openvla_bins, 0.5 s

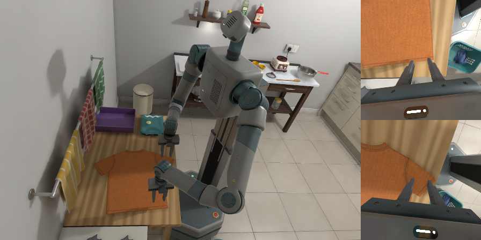R -91 226 1539, -14 75 65, 98 -1 22, 45. L -116 426 1278, -13 75 65, 97 -3 24, 45. Base. Camera 1238, 13 -75 -65

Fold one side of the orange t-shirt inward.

139 151 145 129 128 128 90 137 156 155 128 128 128 90 128 128 128
